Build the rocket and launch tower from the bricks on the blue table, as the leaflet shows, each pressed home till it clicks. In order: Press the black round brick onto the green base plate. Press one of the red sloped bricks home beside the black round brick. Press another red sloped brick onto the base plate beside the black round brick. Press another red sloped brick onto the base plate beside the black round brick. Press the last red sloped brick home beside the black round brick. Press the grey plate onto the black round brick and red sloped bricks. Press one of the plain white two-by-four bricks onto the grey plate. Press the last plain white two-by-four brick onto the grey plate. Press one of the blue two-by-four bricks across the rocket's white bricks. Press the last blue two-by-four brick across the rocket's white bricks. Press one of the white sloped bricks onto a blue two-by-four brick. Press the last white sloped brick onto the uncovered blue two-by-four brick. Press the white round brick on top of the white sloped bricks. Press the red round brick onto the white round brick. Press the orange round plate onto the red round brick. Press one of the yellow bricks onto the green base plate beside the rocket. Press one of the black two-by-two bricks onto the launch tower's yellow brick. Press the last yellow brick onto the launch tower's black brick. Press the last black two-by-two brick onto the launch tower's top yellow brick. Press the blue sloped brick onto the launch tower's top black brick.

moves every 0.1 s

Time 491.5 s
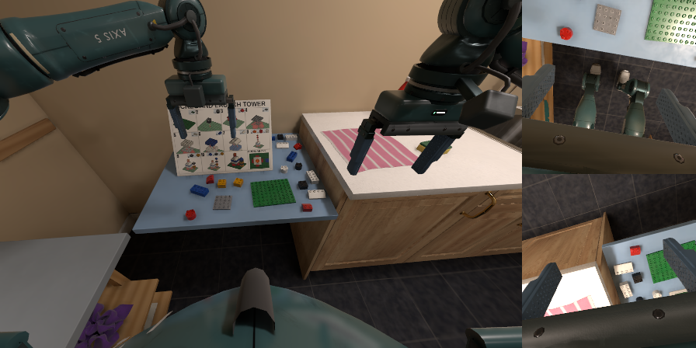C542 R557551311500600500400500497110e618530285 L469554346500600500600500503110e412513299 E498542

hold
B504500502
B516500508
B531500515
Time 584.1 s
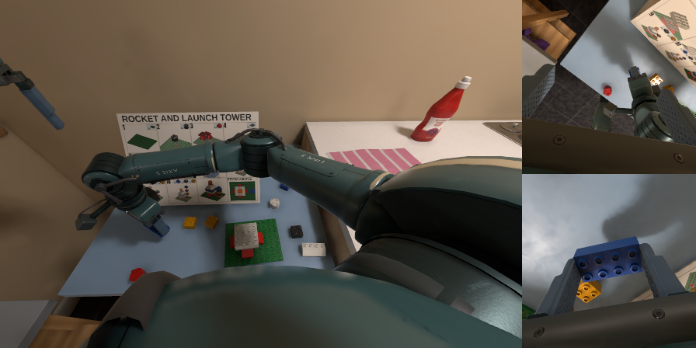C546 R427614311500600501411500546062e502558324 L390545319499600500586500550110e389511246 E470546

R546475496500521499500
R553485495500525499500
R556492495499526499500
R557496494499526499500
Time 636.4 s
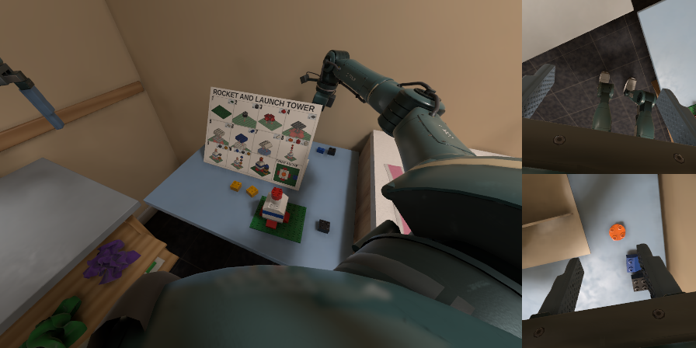C546 R553593412486599505540501592058e577544336 L390545319499600500586500550110e389511246 E470546

R501548501
R501544501
R501539501
R500529500
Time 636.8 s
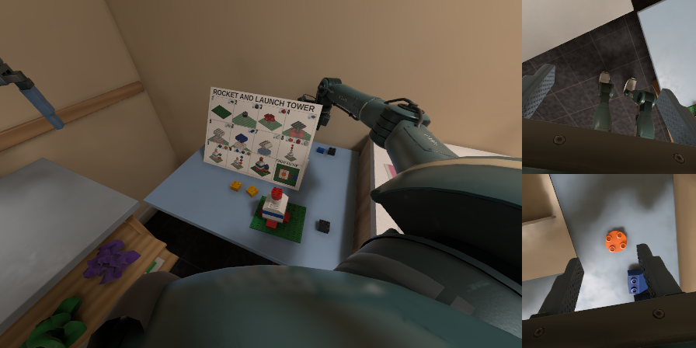C546 R553611412487599505540501592058e574551336 L390545319499600500586500550110e389511246 E470546

R500521500
R500510500500501500500
hold
R500500500
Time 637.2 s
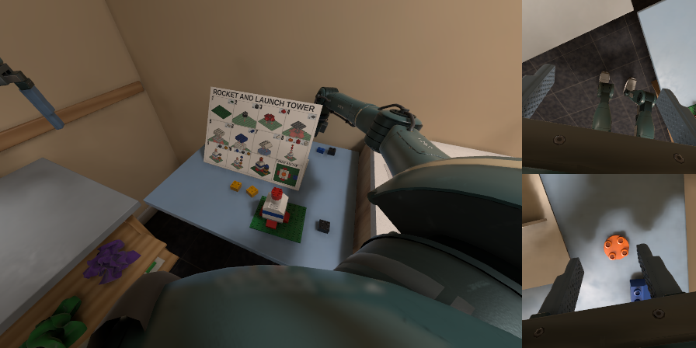C546 R553617412486599505540501592058e573553336 L390545319499600500586500550110e389511246 E470546

hold
hold
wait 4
R500513500
R500524500
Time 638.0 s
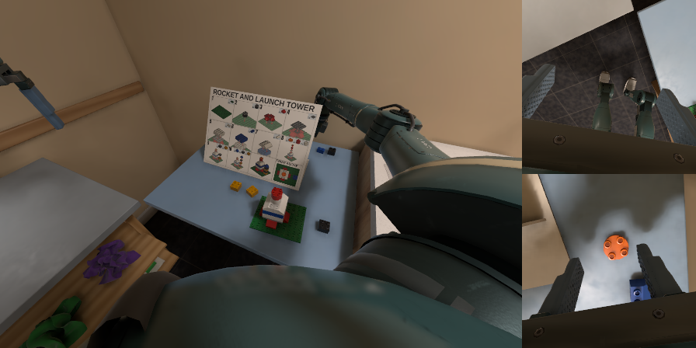C546 R553619412487599505540501592058e573554336 L390545319499600500587500550110e389511246 E470546

R499524500
R500514500
R500506500
hold
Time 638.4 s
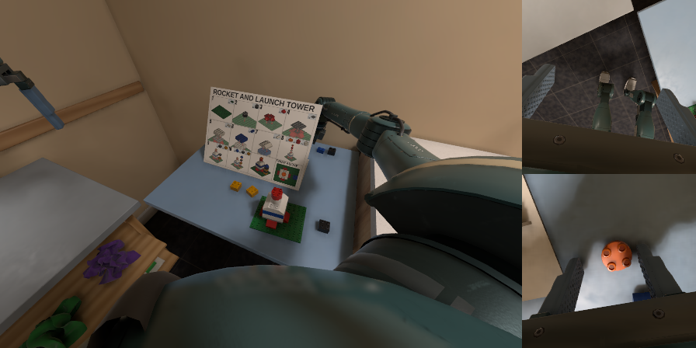C546 R553626412487599505540501592058e570557336 L390545319499600500587500550110e389511246 E470546

hold
R500500500500500500462
hold
hold
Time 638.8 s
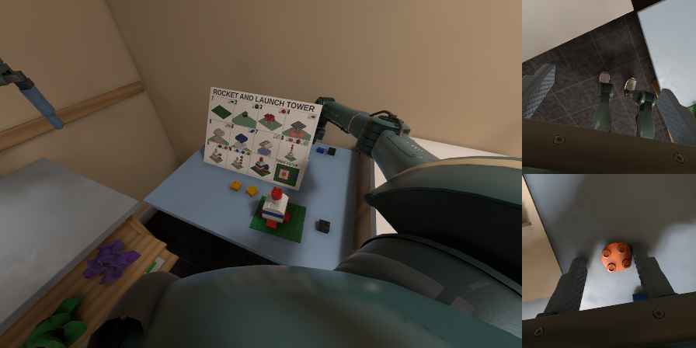C546 R553626412486599505540501592046e569557336 L390545319499600500586500550110e389511246 E470546

hold
hold
hold
hold
hold
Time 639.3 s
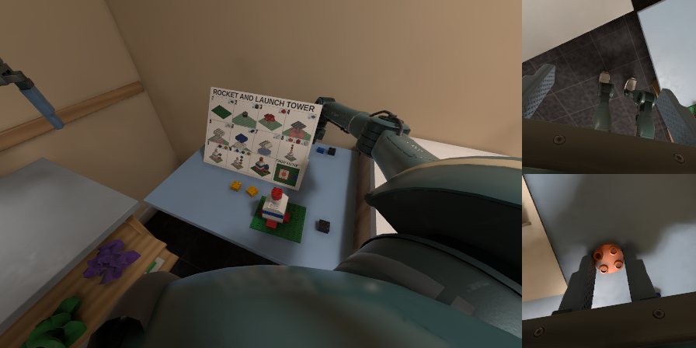C546 R553626412487599505540501592031e570557336 L390545319499600500586500550110e389511246 E470546

R500491500
R500481500
R500469500
R500462499
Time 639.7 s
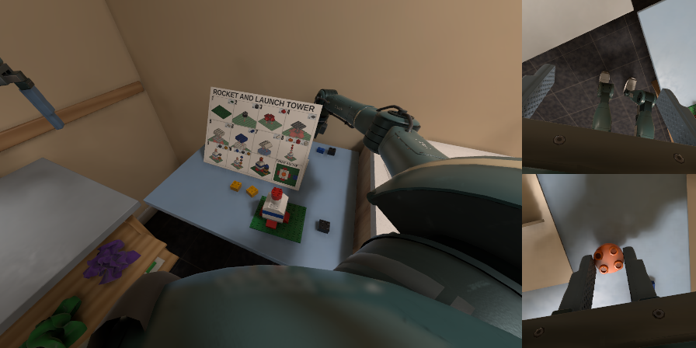C546 R553617412487599505540501592031e572554336 L390545319499600500586500550110e389511246 E470546

R500456499
R500453498
R500451497
R500451497
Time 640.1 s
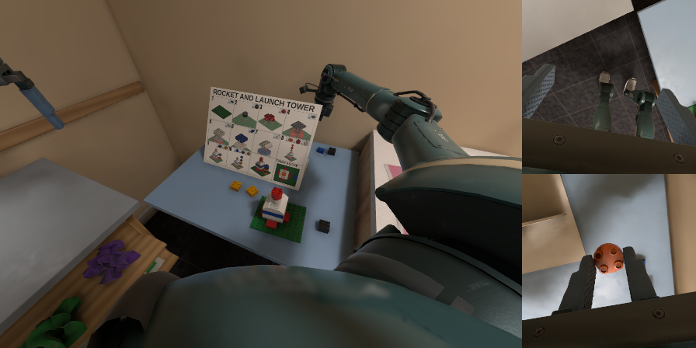C546 R553597411486599505540501592031e577547335 L390545319499600500586500550110e389511246 E470546

R499451496
R499451495
R499451493
R499452492
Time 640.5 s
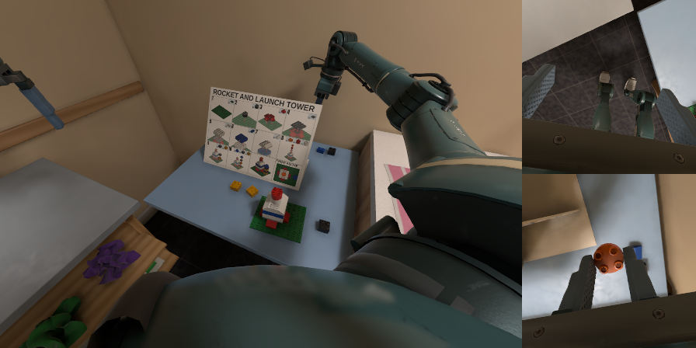C546 R553577409486599505540501592031e579539335 L390545319499600500586500550110e389511246 E470546

R499453490500499499500
R498453487
R497455482500500500500e508481495
R496457478e511485492
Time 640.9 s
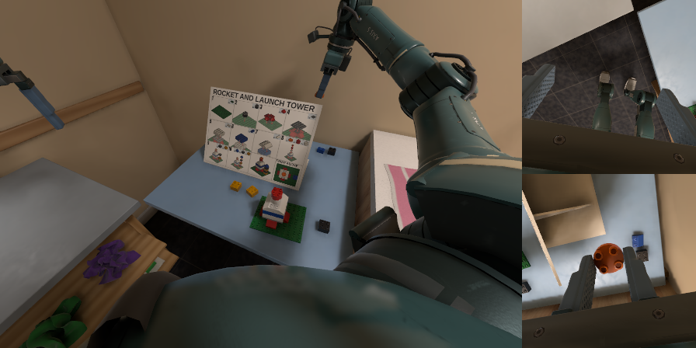C546 R552557403487599506540500592031e581532334 L390545319499600500586500550110e389511246 E470546

R495463472500500500500
R493470466
R491481459
R490493455
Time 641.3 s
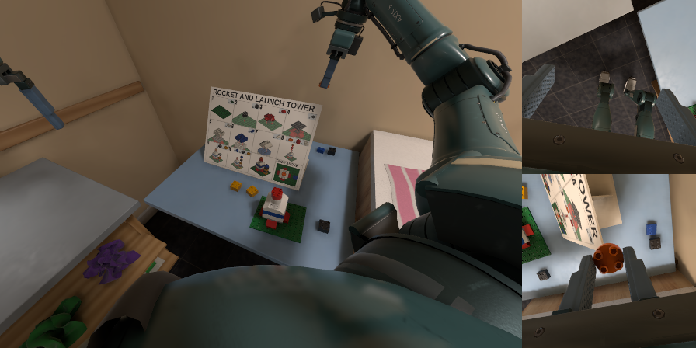C546 R549547390487599506540499592031e588530330 L390545319499600500586500550110e389511246 E470546

R488505454
R486513455
R483518456
R482520458
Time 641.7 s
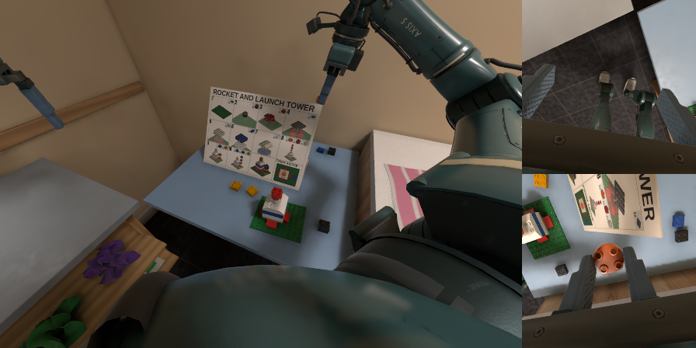C546 R543551369487599507540499592031e598533324 L390545319499600500587500550110e389511246 E470546

R481522459
R479522461
R477522462
R476523462
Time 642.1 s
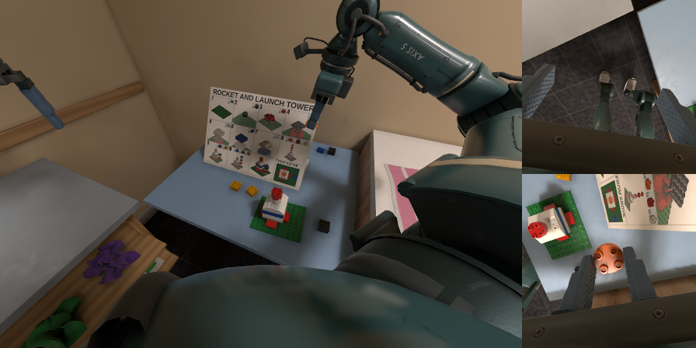C546 R535559355487599507540499592031e602536320 L390545319499600500587500550110e389511246 E470546

R476523463
R475524464
R474525466
R474527468e492502507
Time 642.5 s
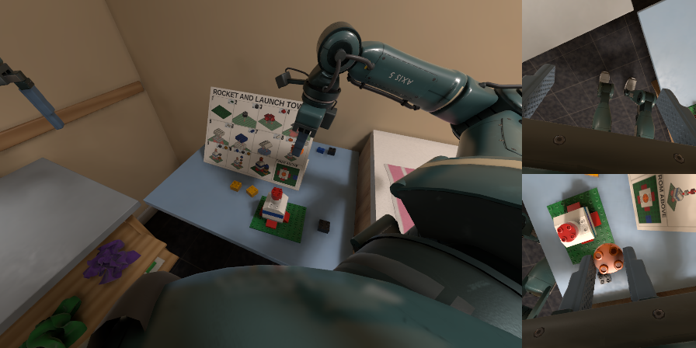C546 R525569341487599507540499592031e601537321 L390545319499600500586500550110e389511246 E470546

R475529470e489503510
R476531473e487506511
R480533478e487508511
R485532484
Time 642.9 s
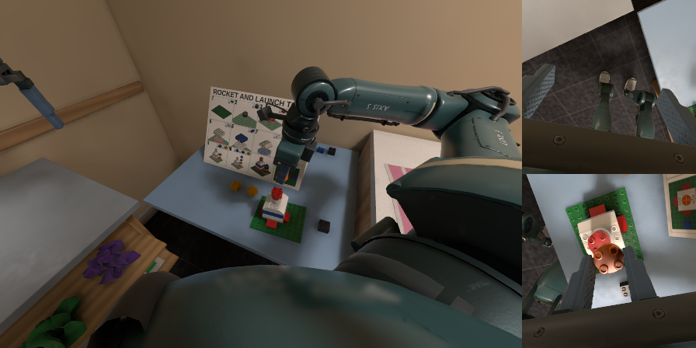C546 R514583329488599507540499592031e596539325 L390545319499600500586500550110e389511246 E470546

R492526491
R496519496
R499510499
R500504499
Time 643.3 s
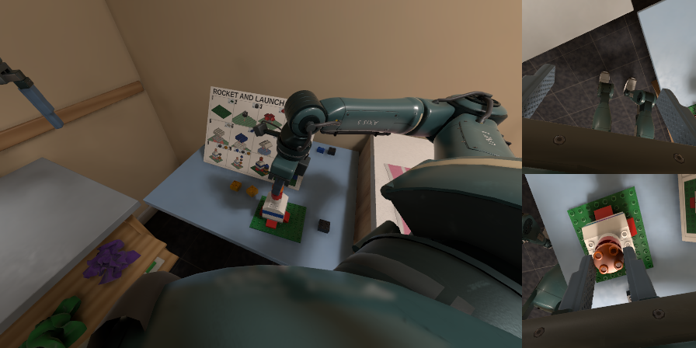C546 R513590327487599507540499592031e594542326 L390545319499600500587500550110e389511246 E470546

hold
R500500500
hold
R499501500
R499503499
R499504499499500500500
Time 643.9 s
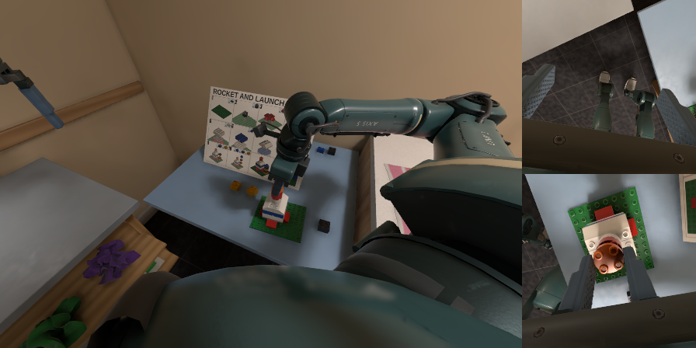C546 R513591327487599507540499592031e594542327 L390545319499600500587500550110e389511246 E470546

R500505500
R500506500
R501506500
R500506500
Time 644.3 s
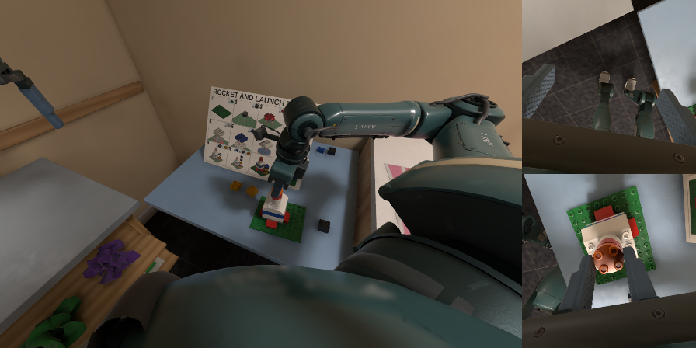C546 R512593327487599506540500592031e594543326 L390545319499600500586500550110e389511246 E470546

R501509499
R501511499500500500500
R501510499
R501506499
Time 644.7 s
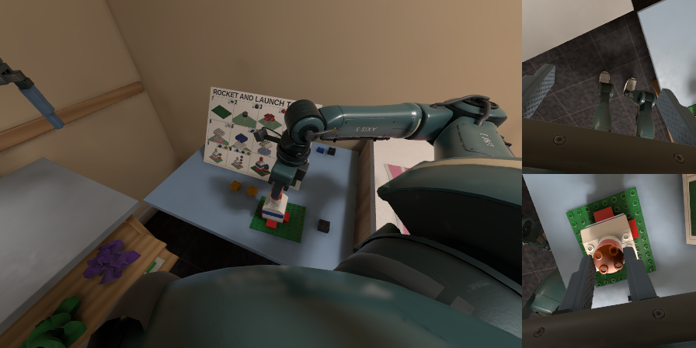C546 R512594327486599508540499592031e595543326 L390545319499600500587500550110e389511247 E470546

R501501500
R500500500
hold
hold
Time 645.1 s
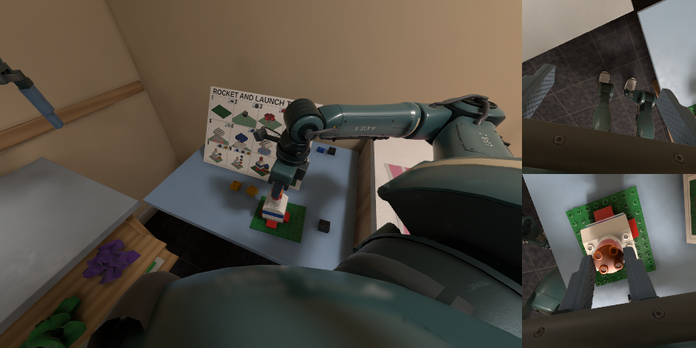C546 R512594327487599507540499592031e594543326 L390545319499600500586500550110e389511246 E470546

hold
R500500499500500500515
R500500499500500500511
hold
hold
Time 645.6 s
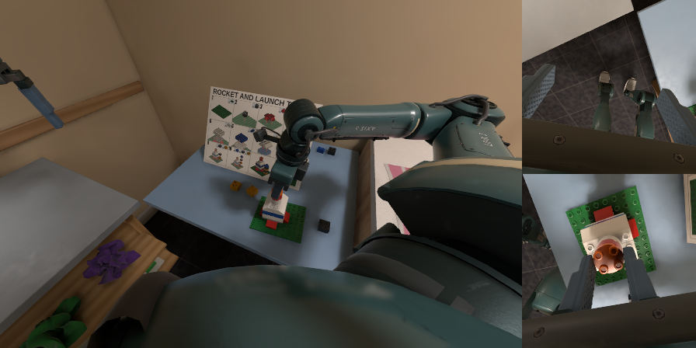C546 R512594327487599507540499592031e594543326 L390545319499600500587500550110e389511246 E470546

hold
hold
hold
hold
R500498501
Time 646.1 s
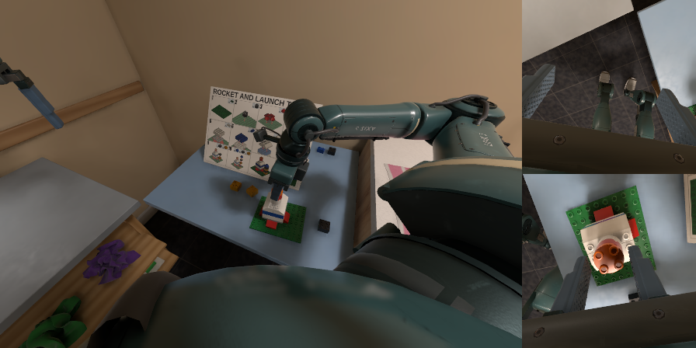C546 R512594327487599506540499592042e594543326 L390545319499600500587500550110e389511246 E470546

R500488501
R499477503500501500506
R491475511499502499500
R483483521499503499512
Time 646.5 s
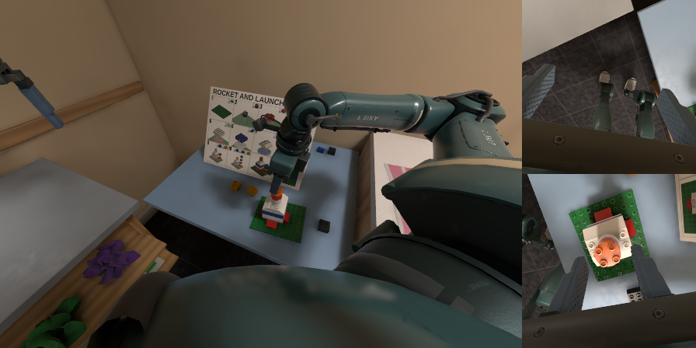C546 R512587328487599507541499591047e592541328 L390545319499600500587500550110e389511247 E470546

R476507529498507498500
R473532533497511497500
R472546534496516495500e465516517
R474547533496519494500e462515515
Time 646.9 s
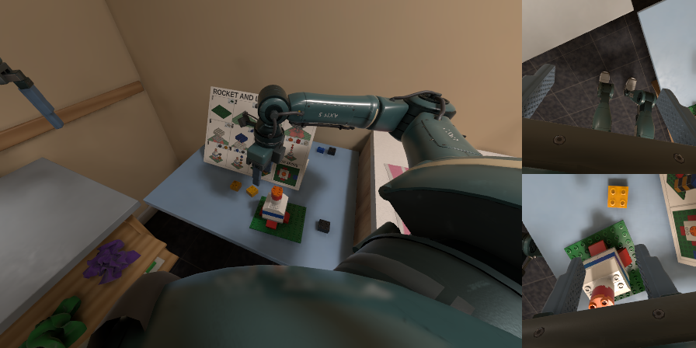C546 R501596341493600503554501584054e579545335 L390545319499600500587501550110e389511246 E470546

R478546528497518494500
R484544521498516495500
R491537513499511497500
R496527506500505499500
